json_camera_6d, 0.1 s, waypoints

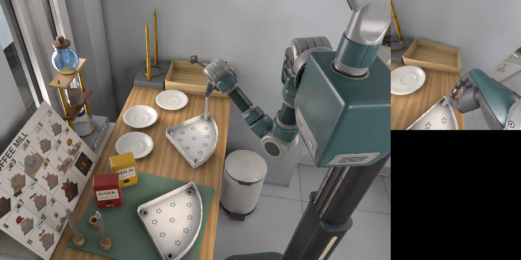R 58 -152 1371, -29 61 74, 49 -57 66, 4, tips 17 33 124, 17 58 125, 6 45 63, -10 43 56, -22 42 51. Base. Camera 993, 5 -73 -69
{"arm": {"position": [0.058, -0.152, 1.371], "rotation": [-0.820, -0.555, 0.137, 0.495, -0.569, 0.657], "gripper": 0.004, "thumb": [0.017, 0.033, 0.124], "index": [0.017, 0.058, 0.125], "middle": [0.006, 0.045, 0.063], "ring": [-0.010, 0.043, 0.056], "little": [-0.022, 0.042, 0.051]}, "base": [0.000, 0.000, 0.000]}

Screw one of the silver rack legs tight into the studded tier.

{"arm": {"position": [0.054, -0.149, 1.370], "rotation": [-0.354, -0.811, 0.465, 0.922, -0.221, 0.317], "gripper": 0.000, "thumb": [0.019, 0.047, 0.120], "index": [0.019, 0.043, 0.119], "middle": [0.006, 0.045, 0.063], "ring": [-0.010, 0.044, 0.056], "little": [-0.022, 0.042, 0.051]}, "base": [0.000, 0.000, 0.000]}
